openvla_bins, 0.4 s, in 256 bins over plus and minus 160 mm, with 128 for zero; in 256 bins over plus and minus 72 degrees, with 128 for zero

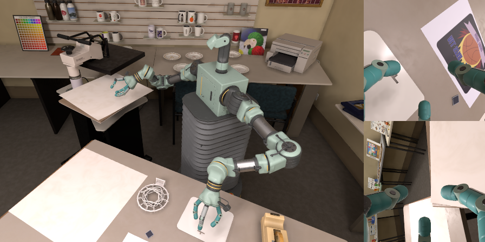R -426 -193 1485, -86 51 4, 47 76 45, 50, tips 0 -33 146, 28 16 146, -28 17 147. L 89 421 961, -26 96 11, -35 1 -94, 69, tips 0 42 147, 37 -22 147, -37 -21 147. Base. Camera 1054, 2 -79 -61

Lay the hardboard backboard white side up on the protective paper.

148 192 102 134 111 123 89 128 128 128 128 128 128 128 128 128 110 185 144 127 129 128 125 128 128 128 128 128 128 128 128 128 128 128 128
